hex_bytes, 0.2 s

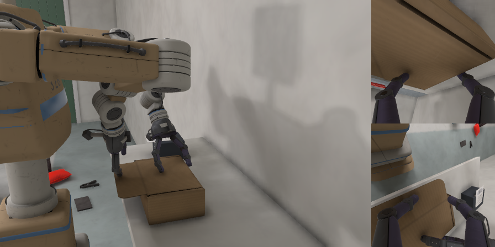R -196 391 912, -3 86 52, 4 -52 86, 60, tips 0 -38 146, 0 38 147. L -38 416 942, 32 81 -50, 69 16 70, 101, tips 0 59 146, 0 -59 147. Base. Camera 509, 0 29 96, 100 1 0

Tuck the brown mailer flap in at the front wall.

7ED7479188008008008508008008008008008007FE7F280C7E980A80E326800800800800800800800800800
